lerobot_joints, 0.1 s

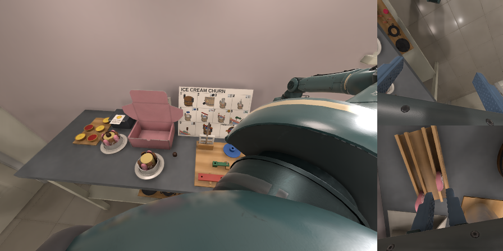R joints 61 112 -98 73 113 -61 -109, 130 -728 123, 0 0 -100, -89 46 0, 20. L joints 117 63 -82 129 121 -106 71, 300 230 386, 0 0 -100, 0 100 0, 110. Torso joints 470. Base. Head -43 45. Camera 89 -56 581, 52 -49 -70, -69 -73 0
{"right_j1.pos": 61.3, "right_j2.pos": 112.4, "right_j3.pos": -98.3, "right_j4.pos": 72.9, "right_j5.pos": 112.8, "right_j6.pos": -61.0, "right_j7.pos": -108.6, "right_grip.pos": 18, "left_j1.pos": 117.0, "left_j2.pos": 62.7, "left_j3.pos": -81.9, "left_j4.pos": 128.6, "left_j5.pos": 120.5, "left_j6.pos": -106.0, "left_j7.pos": 71.3, "left_grip.pos": 100, "t1.pos": 469.8, "forward.pos": 0.0, "left.pos": 0.0, "turn_left.pos": 0.0, "pan.pos": -43.3, "tilt.pos": 44.7}

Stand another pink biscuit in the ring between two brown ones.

{"right_j1.pos": 61.5, "right_j2.pos": 111.2, "right_j3.pos": -100.3, "right_j4.pos": 72.1, "right_j5.pos": 113.3, "right_j6.pos": -59.4, "right_j7.pos": -108.6, "right_grip.pos": 18, "left_j1.pos": 117.0, "left_j2.pos": 62.7, "left_j3.pos": -81.9, "left_j4.pos": 128.6, "left_j5.pos": 120.5, "left_j6.pos": -106.0, "left_j7.pos": 71.3, "left_grip.pos": 100, "t1.pos": 469.8, "forward.pos": -0.1, "left.pos": 0.0, "turn_left.pos": 0.0, "pan.pos": -43.3, "tilt.pos": 44.7}
